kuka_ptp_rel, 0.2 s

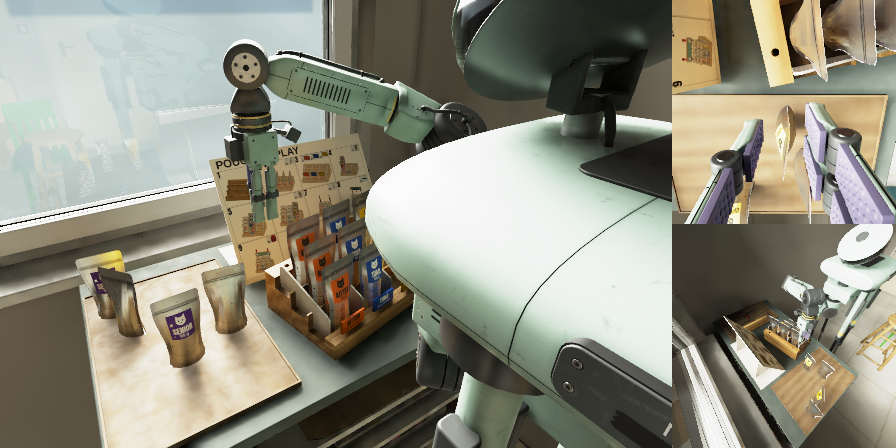R joints 46 119 -64 100 124 -107 -23, 628 100 255, 1 0 -100, -100 1 -1, 31. Torso joints 601. Base. Camera -16 352 585, 74 -48 -48, -54 -84 0

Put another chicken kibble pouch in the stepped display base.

PTP_REL {A1 -5.74, A2 -1.78, A3 -2.24, A4 1.30, A5 -2.18, A6 2.23, A7 7.91}
SET_torso({t1 1.3})
